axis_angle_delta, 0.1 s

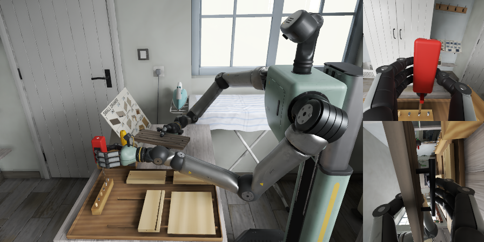R 600 -128 130, 33 94 0, 0 0 -100, 47, tips 0 -34 145, 23 31 147, 0 31 146, -23 31 146. L 815 93 200, 100 -5 1, -5 -100 1, 35, tips 0 28 145, 23 -25 146, 0 -25 146, -23 -25 146. Base. Camera 449 914 725, 5 -91 -42, -100 -5 -2

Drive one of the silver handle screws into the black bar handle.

right position: 0.0 0.0 0.0; gripper: 3.3; thumb: 0.0 3.6 -1.4; index: 0.0 -2.0 -0.5; middle: 0.0 -2.2 -0.7; ring: 0.0 -2.1 -0.6
left position: 0.0 0.0 -0.6; rotation: 0.35 0.93 -0.10 0.5; gripper: 2.0; thumb: 0.0 -3.5 -1.4; index: 0.0 2.0 -0.7; middle: 0.0 2.1 -0.8; ring: 0.0 2.0 -0.7
